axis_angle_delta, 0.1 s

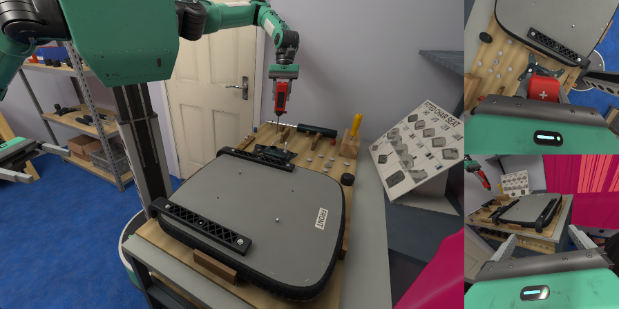R 292 -316 229, 63 73 -26, 76 -65 -1, 110. L 398 446 298, 23 -26 -94, -76 -65 0, 42. Base. Camera 947 -195 523, -70 51 -51, 59 80 -1

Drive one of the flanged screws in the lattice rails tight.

right position: 0.0 0.0 0.0; rotation: 0.98 0.17 -0.04 0.1
left position: -1.0 -2.5 0.1; rotation: -0.01 0.00 -1.00 10.1; gripper: 3.2
base: 0.0 0.0 0.0
